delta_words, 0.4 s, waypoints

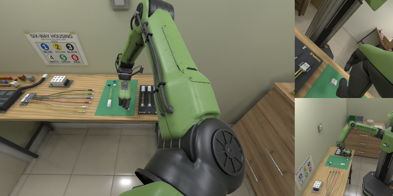R -109 514 410, -14 99 -8, 7 -8 -99, 10, tips 17 29 106, 18 65 107, 6 43 75, -10 40 66. Head -55 48. Camera 1359, 0 74 67, 100 0 0

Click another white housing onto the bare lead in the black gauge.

R down 46 open 1t500500500i499500500m500500500r500500500
